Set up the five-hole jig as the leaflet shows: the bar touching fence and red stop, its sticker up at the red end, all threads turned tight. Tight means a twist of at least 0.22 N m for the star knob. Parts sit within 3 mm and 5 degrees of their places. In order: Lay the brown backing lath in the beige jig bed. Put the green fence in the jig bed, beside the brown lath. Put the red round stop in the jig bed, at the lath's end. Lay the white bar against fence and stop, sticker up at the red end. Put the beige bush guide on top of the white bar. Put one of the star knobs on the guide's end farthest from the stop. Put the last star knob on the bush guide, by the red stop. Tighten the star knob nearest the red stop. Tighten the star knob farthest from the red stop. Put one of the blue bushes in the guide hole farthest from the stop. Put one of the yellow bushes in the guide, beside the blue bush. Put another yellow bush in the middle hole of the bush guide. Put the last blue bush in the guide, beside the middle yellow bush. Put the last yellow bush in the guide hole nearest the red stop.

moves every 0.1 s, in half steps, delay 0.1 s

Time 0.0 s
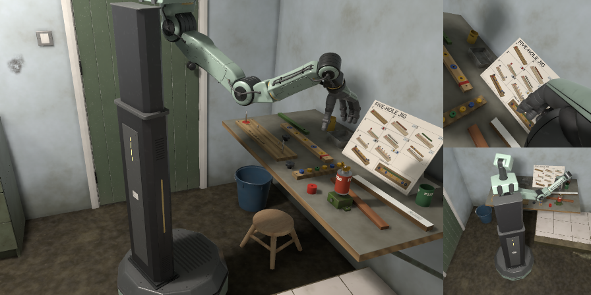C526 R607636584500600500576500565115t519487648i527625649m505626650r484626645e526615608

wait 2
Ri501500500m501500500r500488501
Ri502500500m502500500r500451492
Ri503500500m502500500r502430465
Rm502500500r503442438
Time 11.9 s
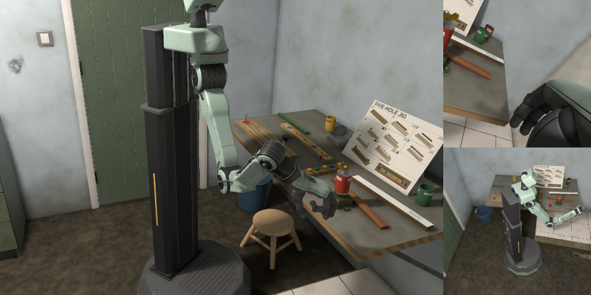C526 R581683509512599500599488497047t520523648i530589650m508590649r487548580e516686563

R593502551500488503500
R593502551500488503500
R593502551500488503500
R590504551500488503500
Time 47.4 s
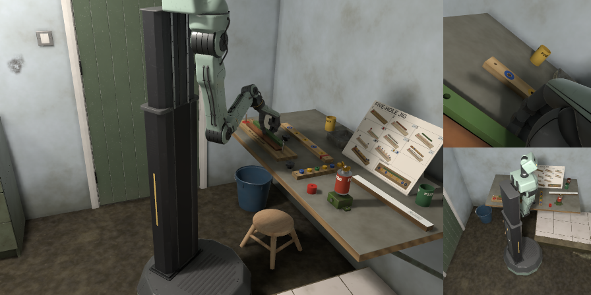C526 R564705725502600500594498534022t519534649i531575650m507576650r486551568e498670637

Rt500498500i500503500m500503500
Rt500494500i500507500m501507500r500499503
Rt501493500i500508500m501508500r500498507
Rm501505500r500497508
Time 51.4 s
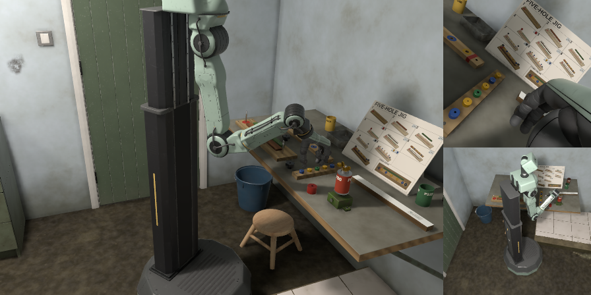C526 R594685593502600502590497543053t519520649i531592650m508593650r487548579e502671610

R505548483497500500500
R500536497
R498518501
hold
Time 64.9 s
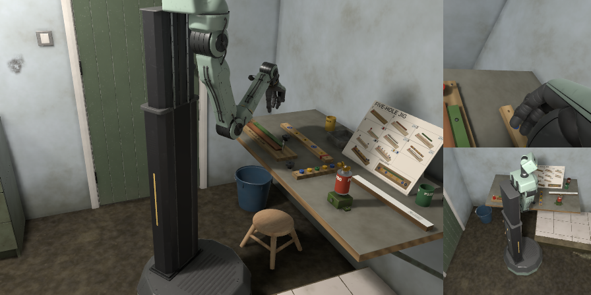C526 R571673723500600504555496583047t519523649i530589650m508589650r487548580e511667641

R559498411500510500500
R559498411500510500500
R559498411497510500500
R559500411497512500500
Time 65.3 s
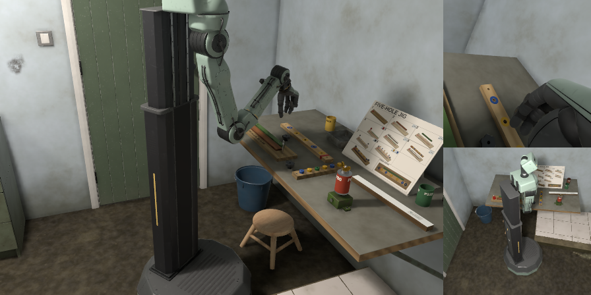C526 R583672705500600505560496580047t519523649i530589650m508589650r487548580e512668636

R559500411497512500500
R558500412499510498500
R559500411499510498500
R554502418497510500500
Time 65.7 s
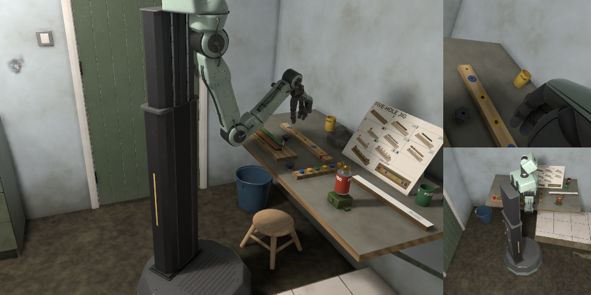C526 R597672683501600504567496574047t519523649i530589650m508589650r487548580e516668629

R532500451
R510500484
R500500500499502498500
hold
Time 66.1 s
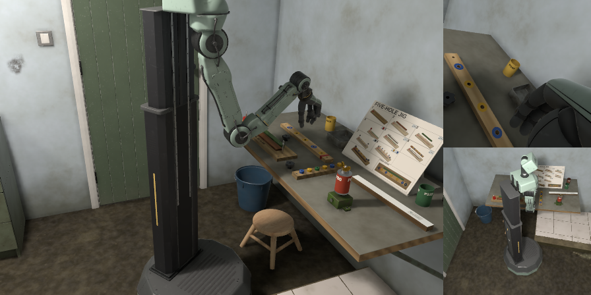C526 R601673676501600503569497572047t519523649i530589650m508589650r487548580e518667627

R498500501500500500500
hold
R505500493
R527500463500504500500
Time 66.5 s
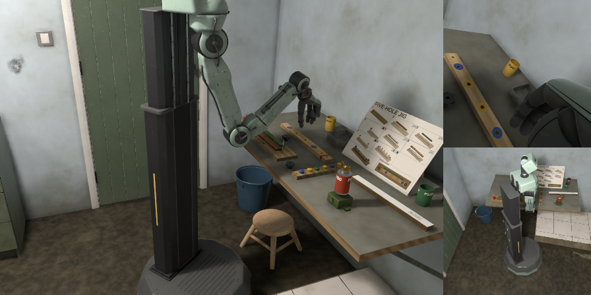C526 R601673676501600503570497572047t519523649i530590650m508589650r487548580e518668627

R547502428500508500500
R559504411500510500500
R559504408500512500500
R559502411499512498500
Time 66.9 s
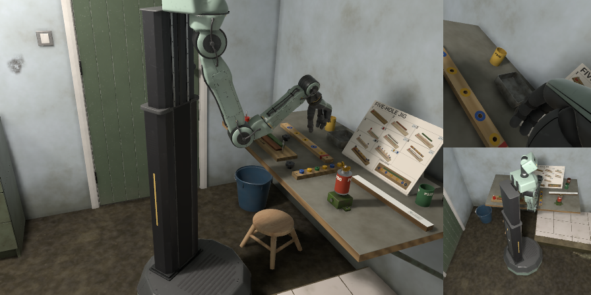C526 R612673661501600503574497567047t519523649i530590650m508589650r487548580e522667624

R558504412499510498500
R558504412499510498500
R559506411497510500500
R559506411497510500500
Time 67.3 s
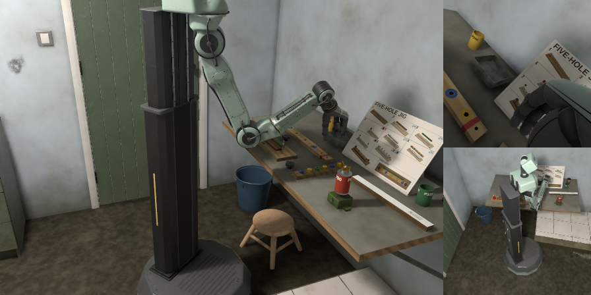C526 R626674638501600503579497561047t519523649i530590650m508589650r487548580e531663616

R558506412499510498500
R558508412499510498500
R558510412499510498500
R558510412499510498500
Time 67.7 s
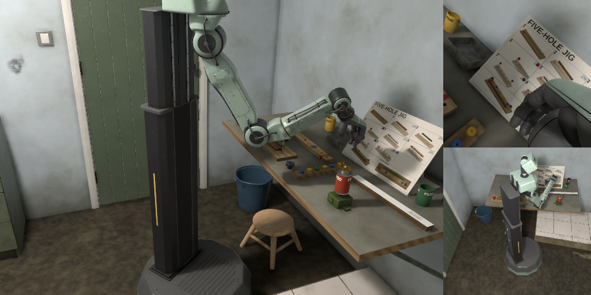C526 R638676621502600503583497555047t519523649i530590650m508589650r487548580e538660611

R558512412499510498500
R559512414499510498500
R559514414499510498500
R558518412499510498500
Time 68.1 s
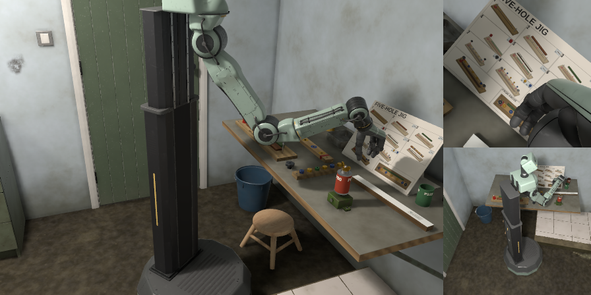C526 R652679599502600503587497548047t519523649i530590650m508589650r487548580e549651600

R556522413499510498500
R554528420497508497500
R550534426497508497500
R542542438499506498500
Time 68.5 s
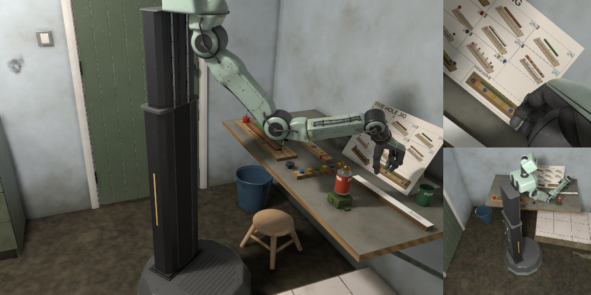C526 R664686580502600502590497543047t519523649i530590650m508589650r487548580e558641591

R532548454499504498500
R518546475
R508540494
R501526502
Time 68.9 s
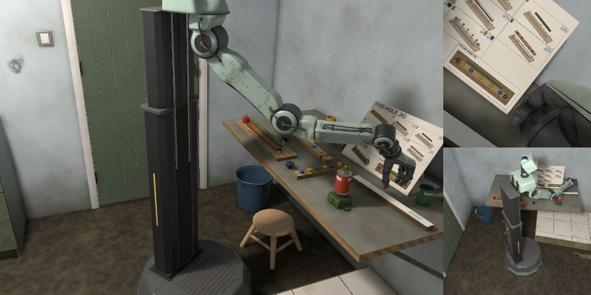C526 R668694574502600502591497541047t519523649i530590650m508589650r487548580e562635588

hold
hold
hold
R501514502
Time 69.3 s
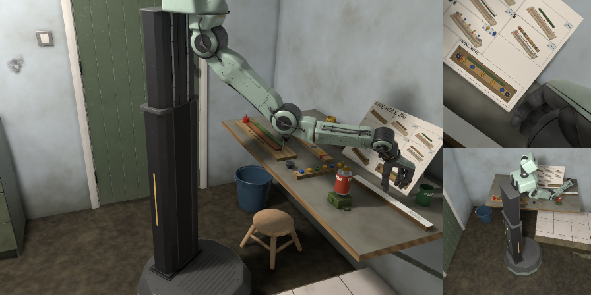C526 R668696574502600502591497541047t519523649i530590650m508589650r487548580e562635588

R501528502
R501536502497500500500
R500540500
R500540500
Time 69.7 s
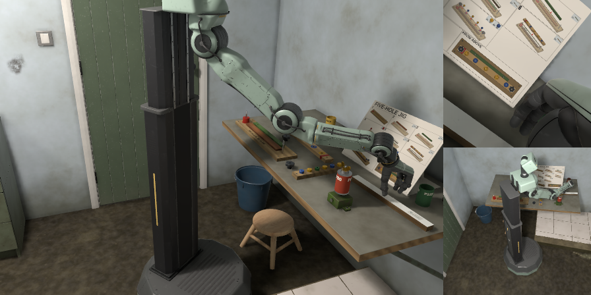C526 R669704574502600501591498541047t519523649i530590650m508589650r487548580e563634588

R500534500
R500526500
R500522500
R500512500
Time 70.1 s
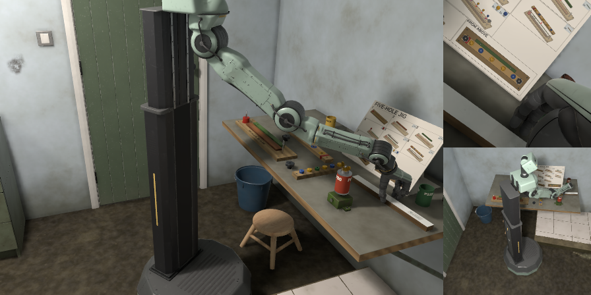C526 R669711574502600501591498541047t519523649i530590650m508589650r487548580e565631587

hold
R500500500
Rt500503500i500499500m500498500
Rt500506500i500496500m500495500
Rm500495500
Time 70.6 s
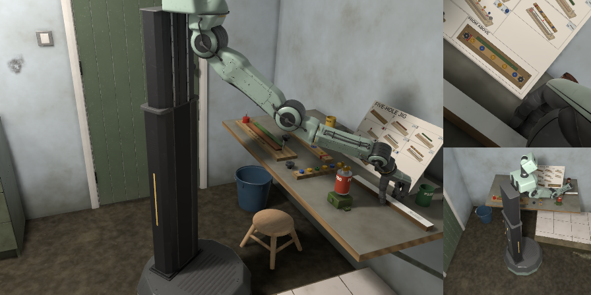C526 R669711574502600501591498541043t519526649i530588650m508587650r487548580e565631587

Rt500505500i500496500m500495500
Rt500504500i500496500m500495500
Rt500504500i500496500m500495500
Rt500499500i500496500m500495500
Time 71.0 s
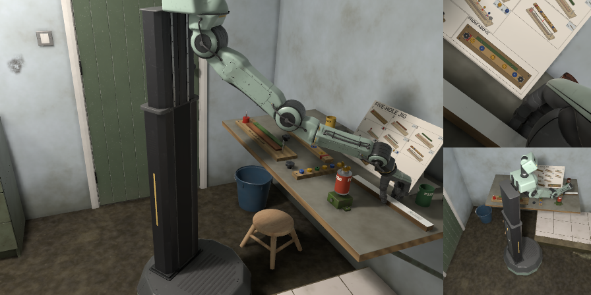C526 R669711574502600500591498541033t519530649i530583650m508582650r487548580e565631587

Ri500496500m500499499
Ri500496500m500500499
Ri500496500
Rt501508498i500498499m500496499
Rt502521495i499493498m500491497r500500497
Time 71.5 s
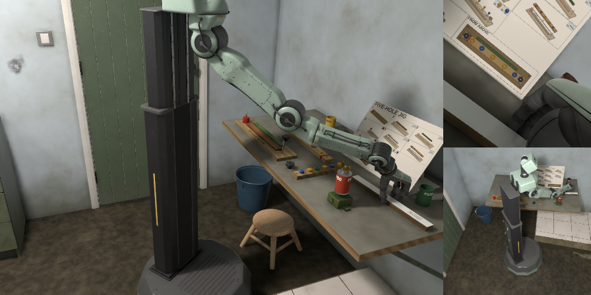C526 R669711574502600500591498541032t519529649i531579650m508580649r487548580e565631587

Rt503532490i498488496m499486495r500500496
Rt503533489i498485495m499485494
Ri498484495m499484494r500500497
Rr500500497
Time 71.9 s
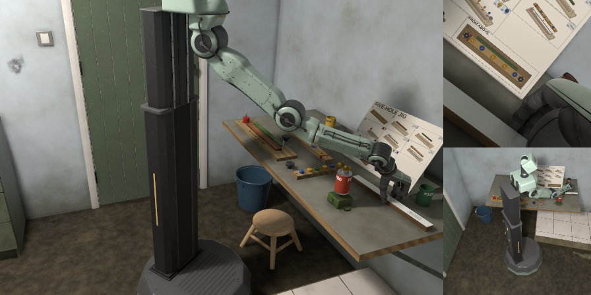C526 R669711574502600501591498541028t520532648i530579649m508579649r487548576e565631587

Rr500500497
Rr500501497
Rr500501497
R500496500
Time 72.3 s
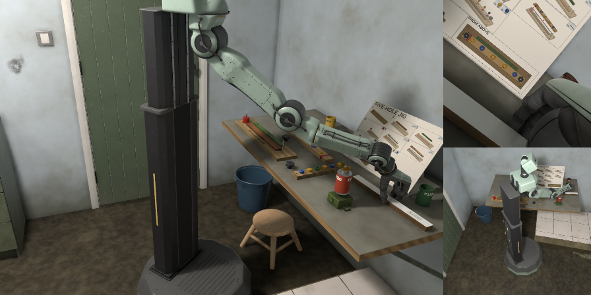C526 R669711574502600501591498541028t520532648i530579650m508579649r487549572e565631587

R500482500r500501497
R499466498500502500500
R492454493501506502500
R484450487501512502500r500501498
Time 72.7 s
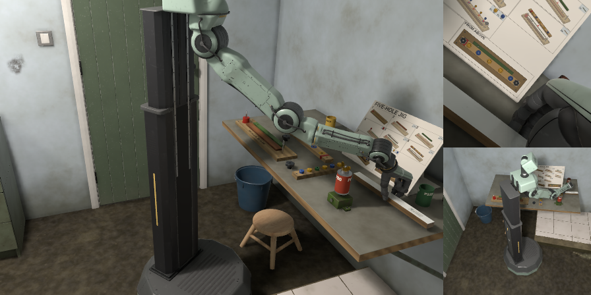C526 R668705573502600501592498539028t520532648i530579650m508579649r487550569e562635588

R474454477501520502500
R462462469503528503500
R453470461505532503500
R444476456505534503500
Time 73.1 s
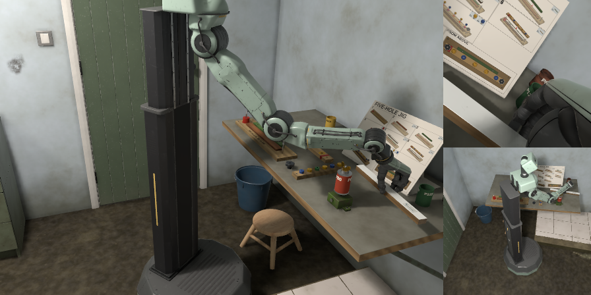C526 R662697568501600502597498523028t520532648i530579650m508579649r487551567e555642589

R438484455505536503500
R436488456504536502500
R434492460504536502500
R434494460504536502500
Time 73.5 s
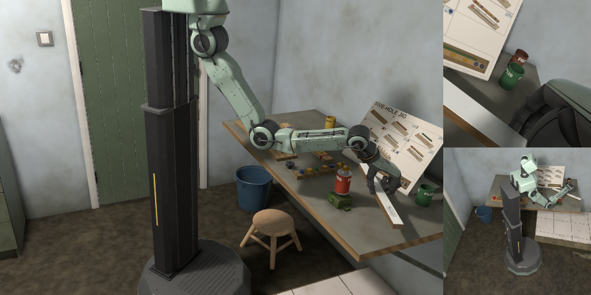C526 R648693559502600505600499496028t520532648i530579650m508579649r487551567e543652590

R433496462504534502500
R433496462504534502500
R433498464504536502500
R434498466504536502500
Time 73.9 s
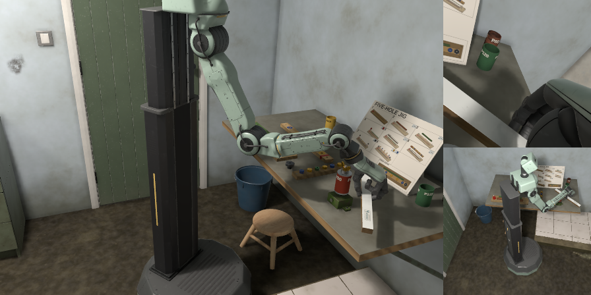C526 R633692550503600508595499469028t520532648i530579650m508579649r487551567e531659592

R435498468506536501500
R434500469504536499500
R433500472504536499500t502531490r500501500
R433500472504534499500
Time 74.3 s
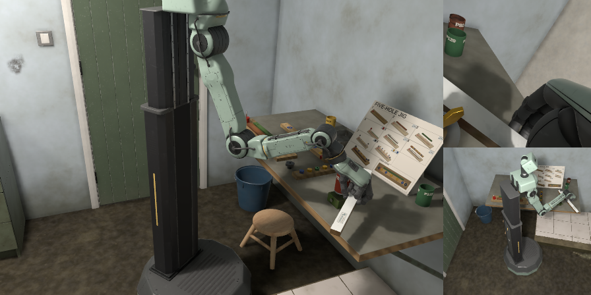C526 R618692544507599511583500444028t520532648i530579650m508579649r487551567e521665596

R435500473503534500500
R435502473503536500500
R436500475504536499500
R436500475504536499500
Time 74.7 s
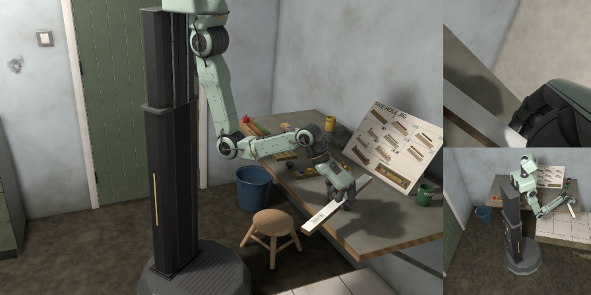C526 R602692537512599511562501422028t519532648i530579649m508579649r486552567e510669601

R436500478504536499500
R434500476504536499500
R436500478503534497500
R435502480503534497500
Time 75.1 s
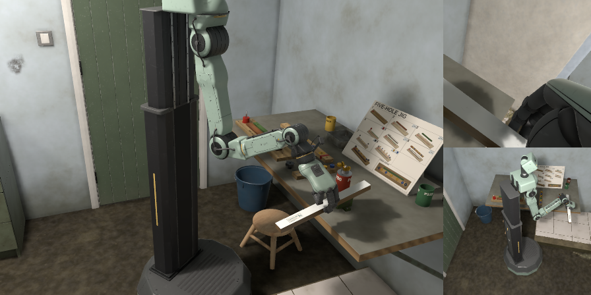C526 R590692533517598511541503409028t519532648i530579649m508579649r486552567e505670603

R435500480503536497500
R435500480503536497500
R435500480503536497500
R436500482503536497500
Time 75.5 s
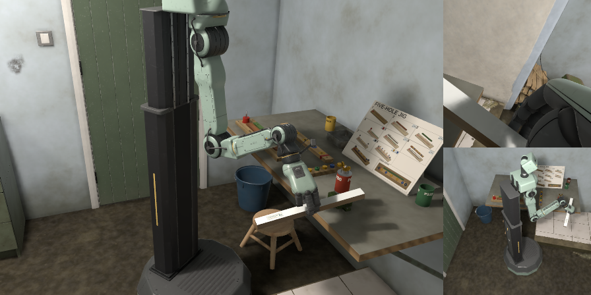C526 R575692529523597508515505401028t519532648i530579649m508579649r486552567e498671608

R438500484503534497500
R438500484503534497500
R435500483502536499500
R438500484500536497500
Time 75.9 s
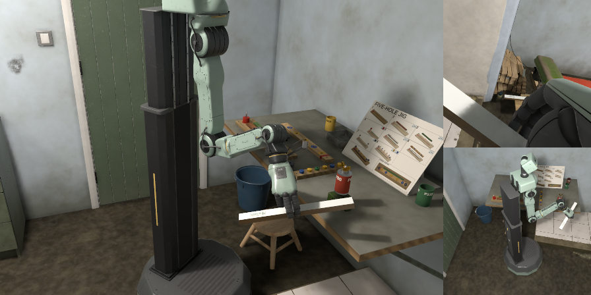C526 R559692524527596503485507401028t519532648i530579649m508579649r486552567e493672612

R458500490500524497500
R482500497
hold
hold
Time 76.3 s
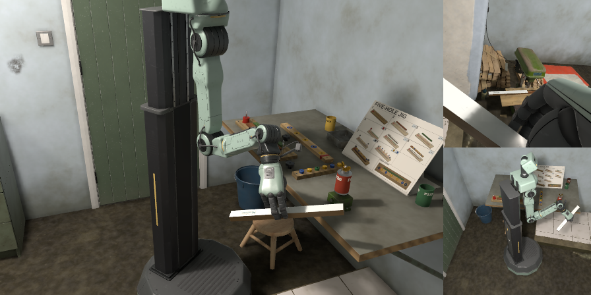C526 R554692523529596500474508404028t519532648i530579649m508579649r486552567e492672614

hold
hold
R472500494502516499500
R446500487502532496500
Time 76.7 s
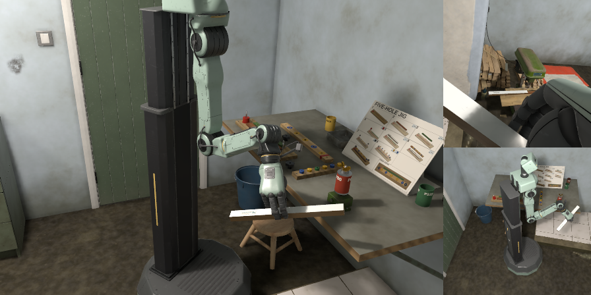C526 R553692522529596500473508404028t519532648i530579649m508579649r486552567e492672614

R435500486501536494500
R435500486501536494500
R435500486502536496500
R437498486502536496500
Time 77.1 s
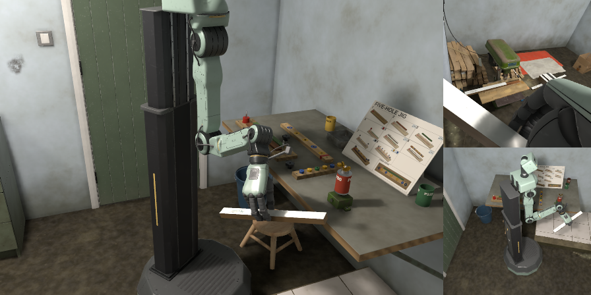C526 R539693519532594492448511415028t519532648i530579649m508579649r486552567e489672616

R436500488501536494500
R436500488499536496500
R436500488499536496500
R436500488499536496500
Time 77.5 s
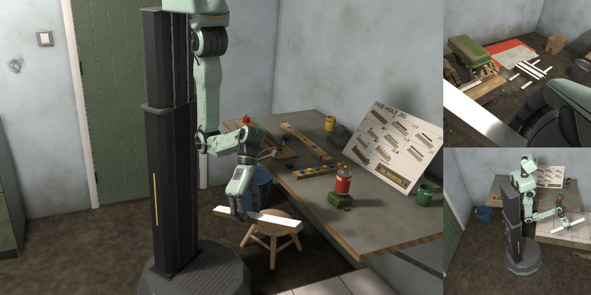C526 R523693515533593483425514435028t519532648i530579649m508579649r486552567e488672618

R436500488499534496500
R437500489499534496500
R437500489499536496500
R437500489499536496500
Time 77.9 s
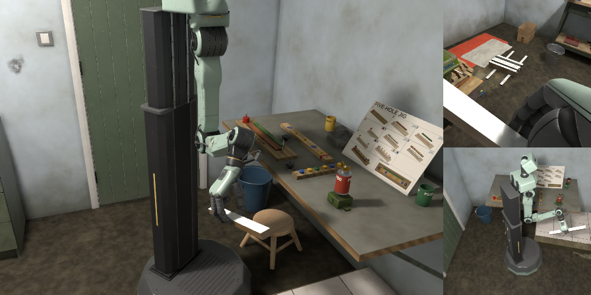C526 R509693512531591473411518457028t519532648i530579649m508579649r486552567e488672618

R434500489499536496500
R434500489499536496500
R434500489497536497500
R436500488496536495500
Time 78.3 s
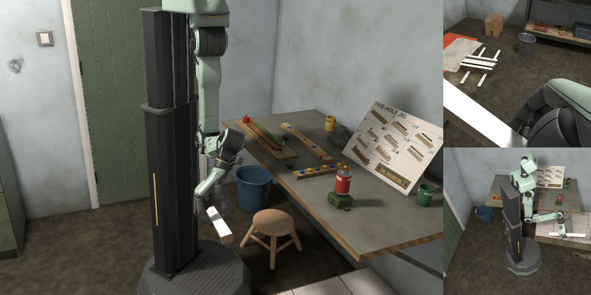C526 R494693510526590464404521483028t519532648i530579649m508579649r486552567e489672615

R436500488496536495500
R434498489497536497500
R432500489497536497500
R432500489495536497500
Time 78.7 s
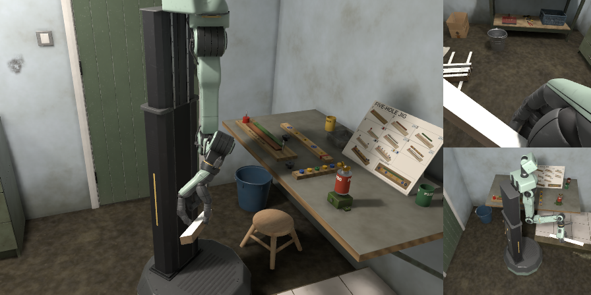C526 R481693507520588457403525506028t519532648i530579649m508579649r486552567e489672612

R433500487495536497500
R433500487496536498500
R430500487496536498500
R430502487496536498500
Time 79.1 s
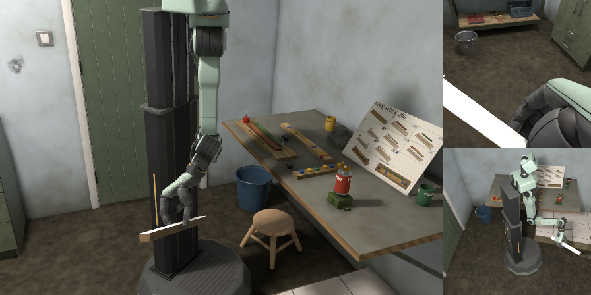C526 R463693503508586449410529534028t519532648i530579649m508579649r486552567e488672605

R430502487494536499500
R430500487494536499500
R431500484494534499500
R433502484494534499500
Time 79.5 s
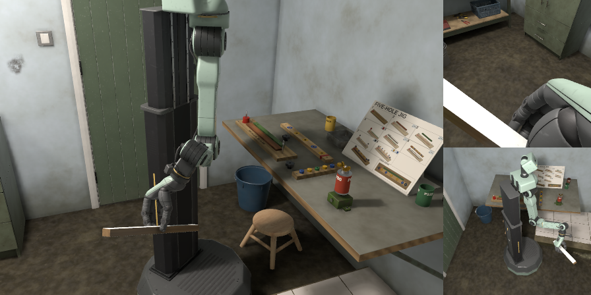C526 R447694500495583445423532555028t519532648i530579649m508579649r486552567e486670597

R442502488494532499500
R453502489497526500500
R464500491498518501500
R471500493498512501500
